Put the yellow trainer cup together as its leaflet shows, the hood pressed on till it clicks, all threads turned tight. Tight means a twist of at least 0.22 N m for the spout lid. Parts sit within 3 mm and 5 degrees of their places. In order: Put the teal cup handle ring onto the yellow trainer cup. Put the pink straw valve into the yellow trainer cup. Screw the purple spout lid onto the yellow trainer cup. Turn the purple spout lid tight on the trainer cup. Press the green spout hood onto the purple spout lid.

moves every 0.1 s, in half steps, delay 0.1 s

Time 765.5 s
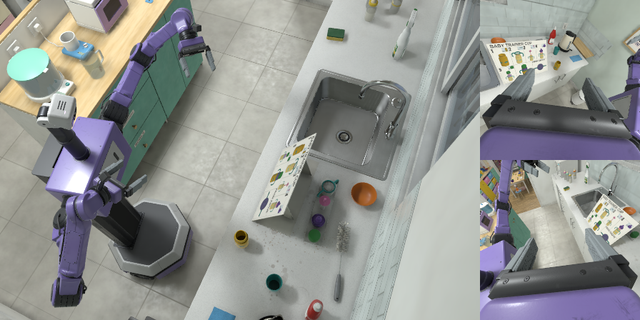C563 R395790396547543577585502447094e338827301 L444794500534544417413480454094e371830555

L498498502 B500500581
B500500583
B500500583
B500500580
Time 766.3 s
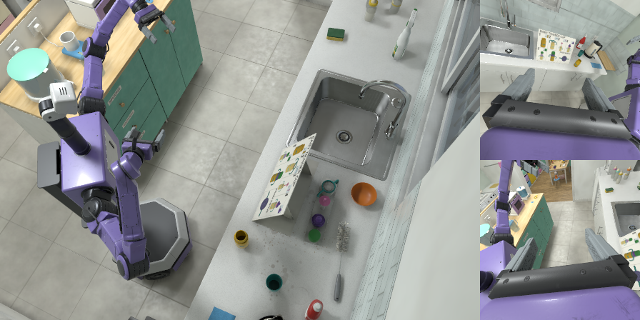C563 R403790433511543589599502488094e391827324 L404794549565544438440480422094e314830568

B500500535
B500500521
R500500496 L502500496 B501500508
L505498496 B507500501
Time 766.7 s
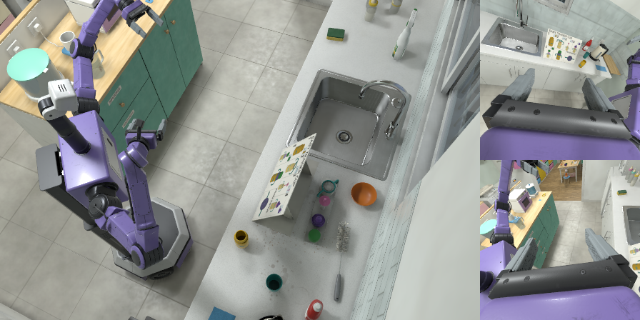C563 R403790441503543590600502496094e402827333 L393794556570544444447480417094e300830567

B516500499
R505500498 B528500500
L511504504 B538500500
B548500500
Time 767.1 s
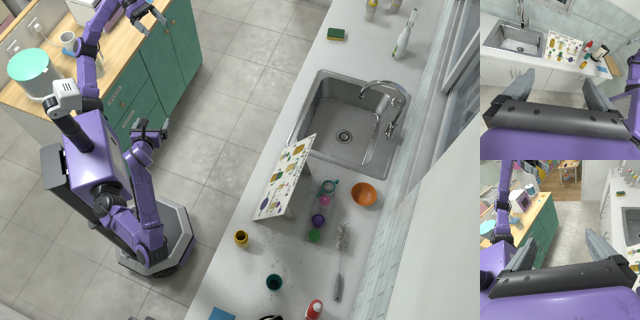C563 R408790442503543590600501496094e408827334 L400793558571544444447480417094e305829569

B556500499
B563500499
B568500500
B572500500
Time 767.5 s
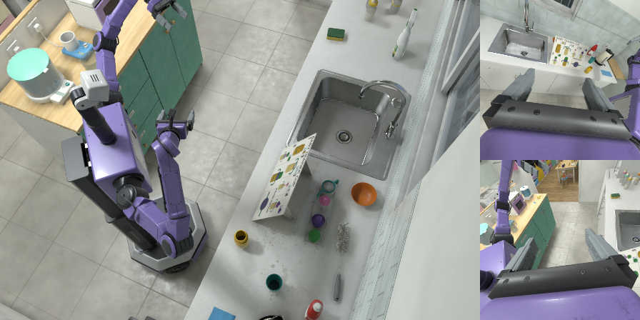C563 R431790451503543590600501496094e428827342 L422794566570544444447480418094e325830576

B574500500
B574500500
B572500500
B568500500
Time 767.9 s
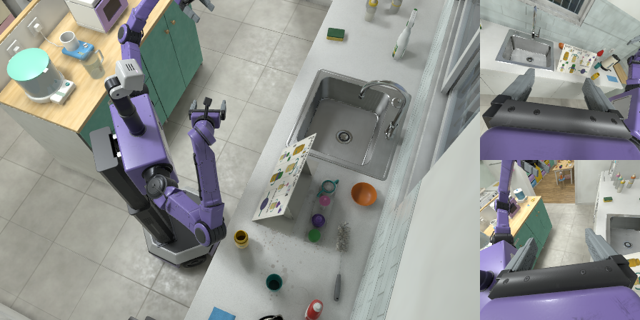C563 R460790461503543590600502496094e455827351 L451794576570544444447480418094e352830586

B563500500
B557500500
B549500500
B540500500
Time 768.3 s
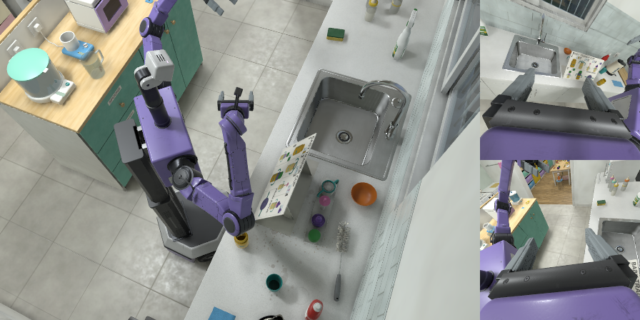C563 R485790470503543590600502496094e484827362 L476794585570544444447480418094e381830596

B529500500
B518500500
B508500499
B502500496
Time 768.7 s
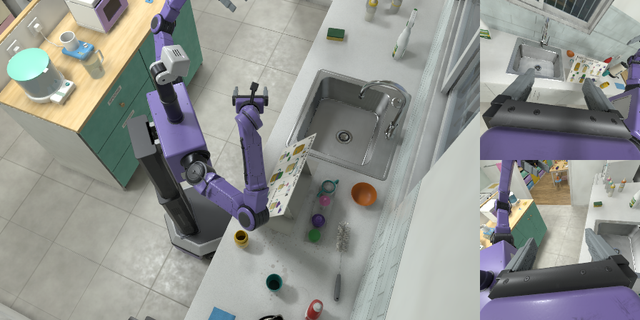C563 R494790473502544590600502496094e492827364 L485795588570544444447480418094e389830599

B499500489
B499500480
B500500472
L506502497 B500500465
